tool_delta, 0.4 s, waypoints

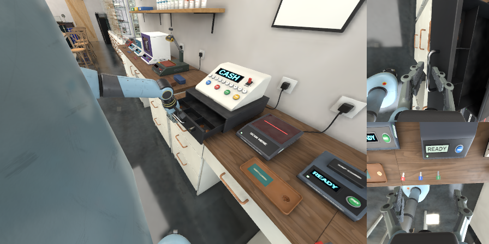R 506 293 -73, 0 100 0, 50 0 -87, 104. L -36 445 547, 19 92 33, 79 -35 51, 20. Camera 513, 0 65 76, 100 0 0

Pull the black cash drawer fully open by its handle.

R500500500 L499500501501500500480
